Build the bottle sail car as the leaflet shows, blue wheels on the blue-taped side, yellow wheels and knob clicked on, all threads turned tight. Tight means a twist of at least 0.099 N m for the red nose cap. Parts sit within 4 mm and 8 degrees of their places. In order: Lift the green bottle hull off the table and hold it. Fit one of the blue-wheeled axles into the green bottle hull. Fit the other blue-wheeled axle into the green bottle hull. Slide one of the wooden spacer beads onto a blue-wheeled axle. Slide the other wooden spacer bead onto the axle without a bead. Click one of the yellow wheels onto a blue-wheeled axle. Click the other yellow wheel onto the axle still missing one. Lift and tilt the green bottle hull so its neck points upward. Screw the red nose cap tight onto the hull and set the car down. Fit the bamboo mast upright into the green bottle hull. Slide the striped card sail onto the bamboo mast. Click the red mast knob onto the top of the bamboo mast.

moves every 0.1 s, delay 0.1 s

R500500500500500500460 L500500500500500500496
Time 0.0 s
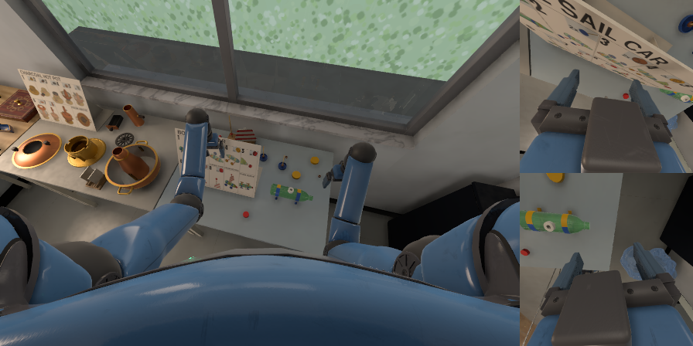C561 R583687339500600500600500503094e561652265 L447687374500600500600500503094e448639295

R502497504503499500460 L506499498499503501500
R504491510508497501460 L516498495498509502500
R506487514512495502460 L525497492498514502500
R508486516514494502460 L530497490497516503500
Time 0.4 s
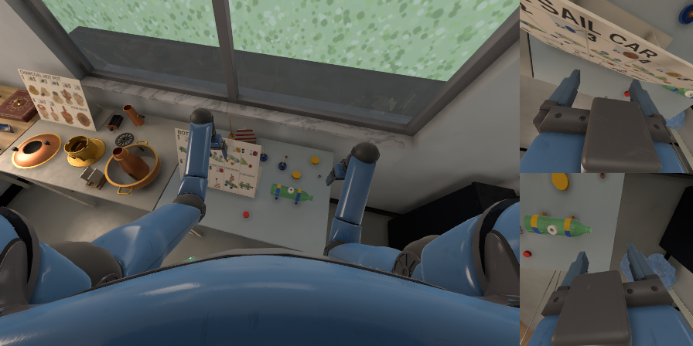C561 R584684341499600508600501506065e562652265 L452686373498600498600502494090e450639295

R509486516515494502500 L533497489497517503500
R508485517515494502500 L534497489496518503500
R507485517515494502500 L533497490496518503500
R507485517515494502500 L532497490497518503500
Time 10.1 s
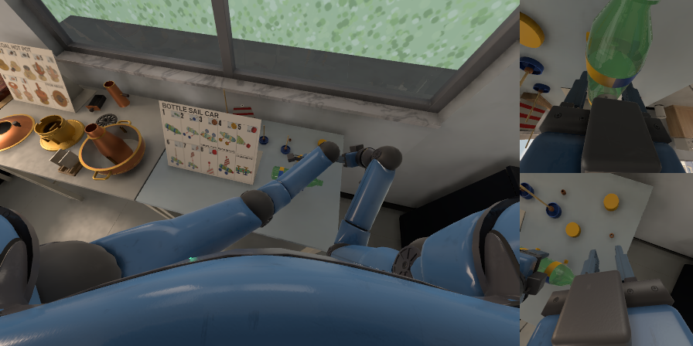C561 R584669362484582555596500528033e563652263 L535688347461592508475498403061e498625290

R472500514 L480490484509502495500
R466500518 L476490481511502494500
R461499520500499500500 L472489478513503494500
R457499522 L469487476515504493500
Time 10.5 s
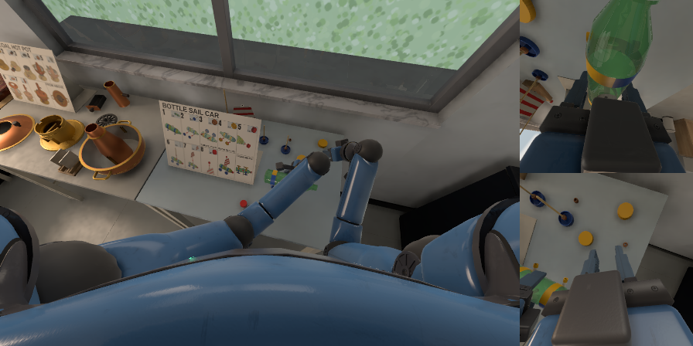C561 R572669369484582555596500528033e561651266 L526683340468592522472513405061e484640276

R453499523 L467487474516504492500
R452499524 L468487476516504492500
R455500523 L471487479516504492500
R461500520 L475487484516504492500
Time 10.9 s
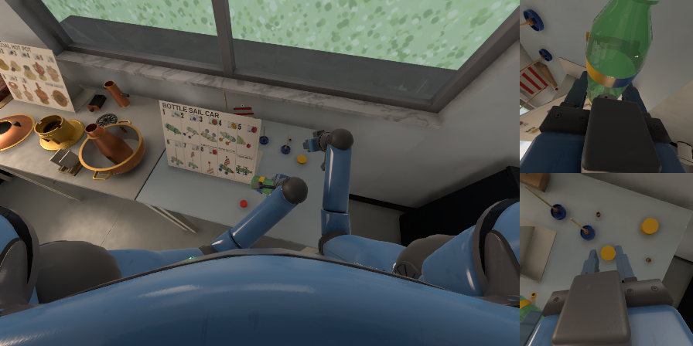C561 R552669379484582555596500529033e558650273 L513677330481587545470538413061e464651257

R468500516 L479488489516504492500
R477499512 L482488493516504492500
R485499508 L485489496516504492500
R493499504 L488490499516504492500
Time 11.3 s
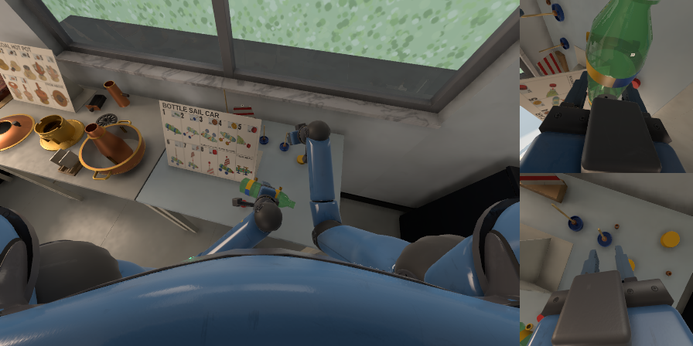C561 R537669386484582555596500529033e554648279 L503672324495575566471562427061e444653243

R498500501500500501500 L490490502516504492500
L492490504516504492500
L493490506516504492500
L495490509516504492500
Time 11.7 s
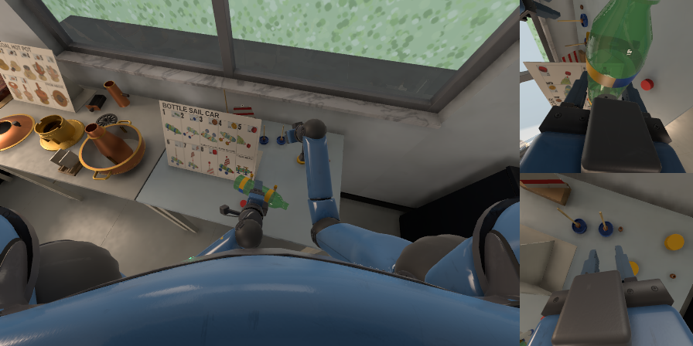C561 R535669388483582555596500529033e553647281 L499667325508557582476581446061e429650233

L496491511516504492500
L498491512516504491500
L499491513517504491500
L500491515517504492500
